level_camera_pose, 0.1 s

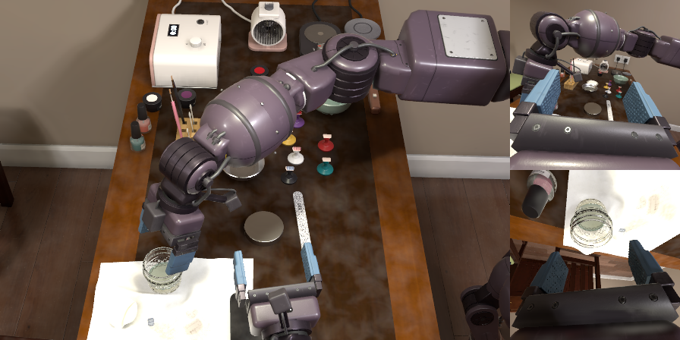R -132 938 693, -27 95 -16, 54 1 -84, 88. L 44 834 593, -17 -25 95, 98 2 18, 92. Camera 1047, 2 73 68, 100 -2 0
R467735423473595484554501416088 L511708398483475595598502518092

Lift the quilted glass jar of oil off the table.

L511709398
